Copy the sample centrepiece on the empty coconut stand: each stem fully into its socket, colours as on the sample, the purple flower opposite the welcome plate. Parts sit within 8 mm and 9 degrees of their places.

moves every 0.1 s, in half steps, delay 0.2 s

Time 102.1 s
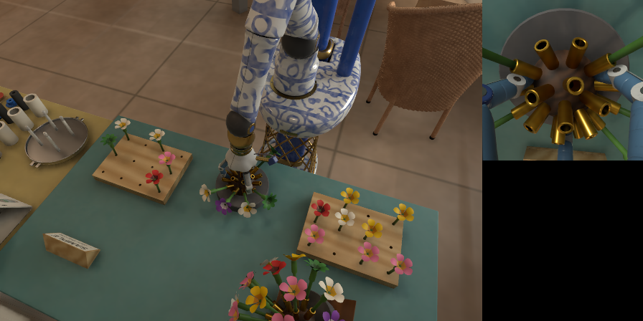C553 R496701381500600500431500427075t500456647i543521647m465526647e517565409

Rt500516497i477491495m516485495
hold
R500496500498498500500t500514497i479492496m514488496
R500498500498490500500t500501500i492499500m501495500
R500500502500488500500t500497500i497502500m496498500
Rt500489500i507506500m489503500
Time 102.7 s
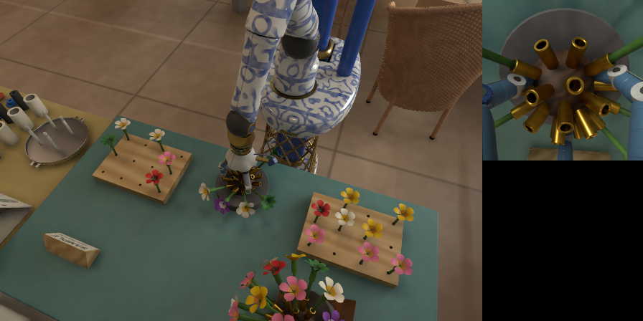C553 R496701381500600500432500426074t500456647i542522647m464525647e517565409

Rt500482499i514509499m484508499
Rt500474499i521513498m477512498
Rt500477498i519512497m481509498
R500500500i507504499m493503499
Rt500501500i499499500m501499500
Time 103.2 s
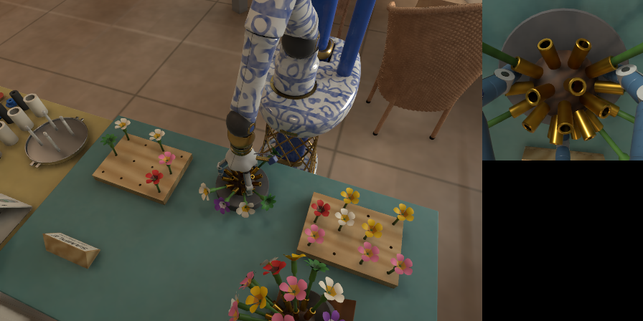C553 R495701381500600500435500424116t500433646i557533646m443533646e517565410

Rt500507501i496497501m504498501
Rt500508501i497498501
Rt500504501
hold
hold
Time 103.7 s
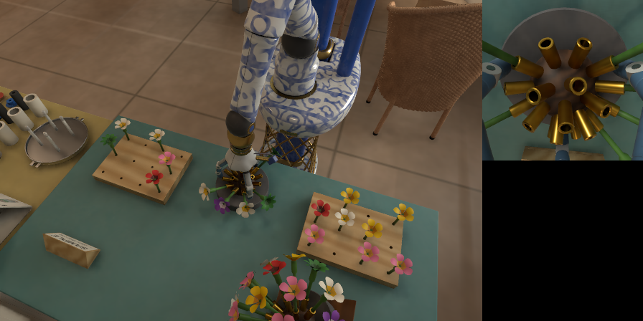C553 R495702381500600500435500424119t500433646i558534646m442533646e517565410

R500482500t500497500i502501500m498502500
R500458500
R502428502i502501500
R502404500t500504500i497498500m503498500
R512394492t500510500i492495500m508495500
R524398482t500513500i489494500m510494500
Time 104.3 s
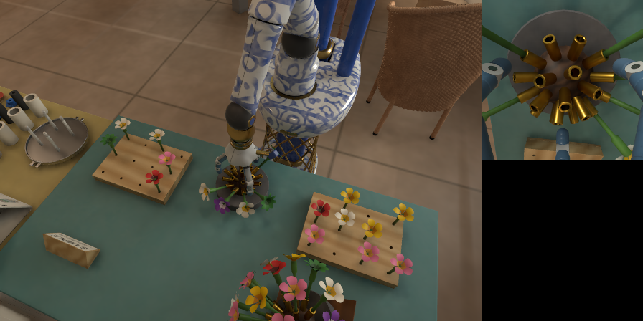C553 R496690381500600500435500424123t500430647i560534646m440535647e523557419

R545412466500502500500i489494500m511494500
R564428451t500506500i489494500m511494500
R576444441500504498500t500503500i489494500m511494500
R581458436502504498500t500505500i489494500m510494500
R586470433500504498500t500507500i490494500m510494500
